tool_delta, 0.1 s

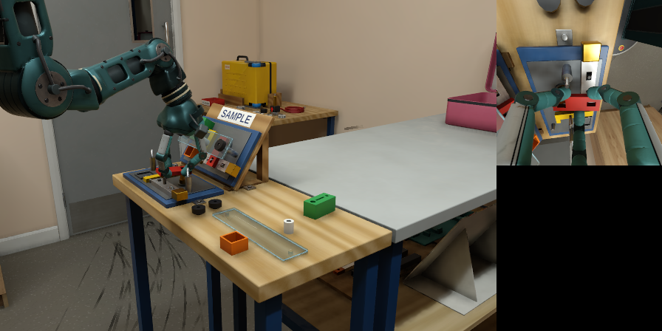R -167 283 907, -20 98 7, -98 -19 -9, 33, tips 0 -23 151, 20 11 151, -25 14 152. Base. Camera 1192, 0 29 96, 100 1 0

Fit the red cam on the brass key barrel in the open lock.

R500501507515503499486t500504499i494496497m511494496 B500500500
